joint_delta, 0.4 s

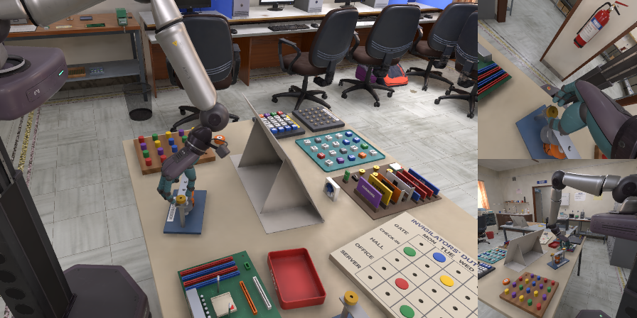R joints -20 78 -22 79 9 59 150, 458 -31 135, 0 0 -100, -86 -51 0, 32, tips 15 24 125, 23 71 125, 6 70 125, -10 40 67, -22 39 59. Torso joints 956. Camera 604 -729 749, 1 82 -57, 100 1 4

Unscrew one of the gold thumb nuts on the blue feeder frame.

R502514502489502496502491t500501500i500493500m500492500r500500500l500500500
